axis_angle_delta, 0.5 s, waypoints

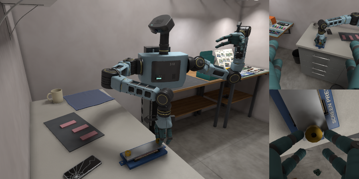R 516 -145 924, 0 0 -100, -100 1 0, 31, tips 18 -24 131, 19 24 131, -19 23 131, -19 -23 131. L 290 301 1330, 55 -78 -29, -81 -58 4, 112, tips 19 66 131, 19 -66 131, -19 -66 131, -19 66 131. Base. Camera 1184 -394 1440, -92 16 -35, 17 98 -1

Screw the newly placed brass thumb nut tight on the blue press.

right position: -1.8 -1.4 0.0; rotation: 0.00 0.00 1.00 74.0; gripper: 3.1; thumb: 0.0 0.0 0.0; index: 0.0 0.0 0.0; middle: 0.0 0.0 0.0; ring: 0.0 0.0 0.0
left position: 0.0 0.0 0.0; rotation: 0.49 -0.81 0.33 0.1
base: 0.0 0.0 0.0
